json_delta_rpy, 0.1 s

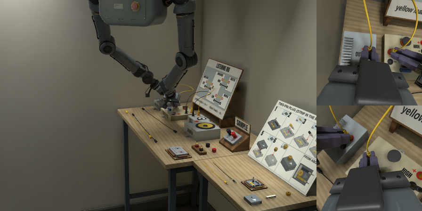R 460 -27 875, 72 8 -69, 10 -99 -1, 10. L 523 44 893, 45 -53 -72, -76 -65 0, 10. Base. Camera -1812 -1038 1580, 86 43 -27, 45 -89 0

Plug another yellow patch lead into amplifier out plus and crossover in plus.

{"right": {"rotation": {"roll": 0.1, "pitch": -0.2, "yaw": 0.1}, "grip": 0.28}, "left": {"position": {"x": 0.9, "y": 0.4, "z": 0.0}, "rotation": {"roll": 0.0, "pitch": -0.1, "yaw": 0.0}, "grip": 0.28}}
